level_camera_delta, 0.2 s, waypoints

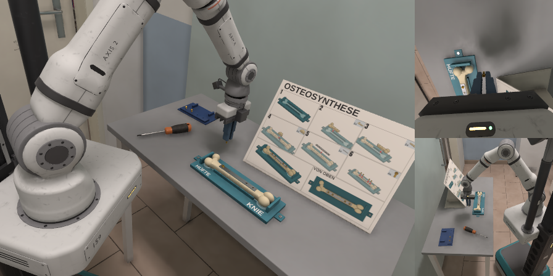R 131 504 774, -1 100 0, 72 0 70, 7. Base. Camera 596, 7 56 83, 99 -12 0

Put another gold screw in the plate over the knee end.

R524499439500466500493 B500500500
